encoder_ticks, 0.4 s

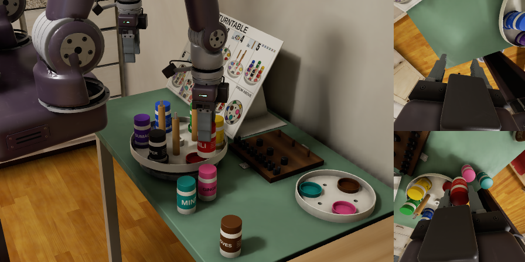R joints 7 18 34 116 -2 13 43, 346 -227 158, 0 -1 -100, -75 -67 1, 41. L joints 1 23 21 110 0 26 -43, 410 198 200, 1 0 -100, -67 -74 0, 60. Torso joints 792. Base. Camera -275 -1000 704, 53 69 -48, 79 -61 0
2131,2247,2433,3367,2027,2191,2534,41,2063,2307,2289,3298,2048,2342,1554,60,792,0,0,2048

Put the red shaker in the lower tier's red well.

2036,2281,2440,3338,2043,2179,2614,35,2064,2307,2289,3298,2049,2342,1553,60,792,0,0,2048
